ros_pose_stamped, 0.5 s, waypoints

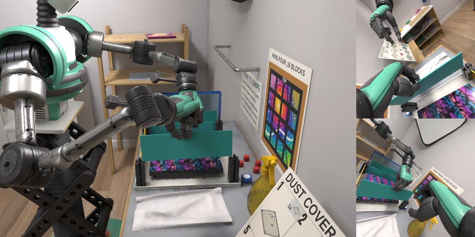R 448 -348 299, 24 41 -88, 44 76 47, 17, tips 15 24 124, 16 69 126, 7 44 74, -10 40 66, -21 39 60. L 469 -189 205, 5 -7 -100, 1 100 -7, 0, tips 15 -42 124, 24 -54 125, 7 -53 125, -10 -42 56, -22 -42 51. Base. Camera 414 -1032 613, 3 92 -39, 100 -4 -2
right_pose: {position: {x: 0.4481, y: -0.3482, z: 0.2987}, orientation: {x: 0.254, y: 0.936, z: 0.234, w: 0.065}}
right_gripper: {position: 0.0169}
right_thumb: {thumb_x: 0.0151, thumb_y: 0.0244, thumb_z: 0.1245}
right_index: {index_x: 0.0156, index_y: 0.0689, index_z: 0.1259}
right_middle: {middle_x: 0.0066, middle_y: 0.0438, middle_z: 0.0738}
right_ring: {ring_x: -0.0098, ring_y: 0.0405, ring_z: 0.0660}
right_little: {little_x: -0.0210, little_y: 0.0389, little_z: 0.0596}
left_pose: {position: {x: 0.4686, y: -0.1887, z: 0.2045}, orientation: {x: 0.003, y: 0.999, z: -0.036, w: 0.026}}
left_gripper: {position: 0.0000}
left_thumb: {thumb_x: 0.0148, thumb_y: -0.0423, thumb_z: 0.1237}
left_index: {index_x: 0.0239, index_y: -0.0535, index_z: 0.1250}
left_middle: {middle_x: 0.0066, middle_y: -0.0534, middle_z: 0.1249}
left_ring: {ring_x: -0.0100, ring_y: -0.0422, ring_z: 0.0561}
left_little: {little_x: -0.0220, little_y: -0.0419, little_z: 0.0511}
base: {forward: 0.0000, left: 0.0000, turn_left: 0.000}

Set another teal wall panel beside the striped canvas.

right_pose: {position: {x: 0.4480, y: -0.3482, z: 0.2987}, orientation: {x: 0.254, y: 0.936, z: 0.234, w: 0.065}}
right_gripper: {position: 0.0168}
right_thumb: {thumb_x: 0.0158, thumb_y: 0.0243, thumb_z: 0.1245}
right_index: {index_x: 0.0155, index_y: 0.0688, index_z: 0.1258}
right_middle: {middle_x: 0.0066, middle_y: 0.0438, middle_z: 0.0739}
right_ring: {ring_x: -0.0099, ring_y: 0.0406, ring_z: 0.0654}
right_little: {little_x: -0.0212, little_y: 0.0394, little_z: 0.0593}
left_pose: {position: {x: 0.4702, y: -0.1879, z: 0.2077}, orientation: {x: 0.008, y: 0.999, z: -0.004, w: 0.032}}
left_thumb: {thumb_x: 0.0230, thumb_y: -0.0870, thumb_z: 0.0922}
left_index: {index_x: 0.0176, index_y: -0.0294, index_z: 0.1112}
left_middle: {middle_x: 0.0036, middle_y: -0.0294, middle_z: 0.1089}
left_ring: {ring_x: -0.0105, ring_y: -0.0417, ring_z: 0.0567}
left_little: {little_x: -0.0216, little_y: -0.0419, little_z: 0.0509}
base: {forward: 0.0000, left: -0.0001, turn_left: 0.000}
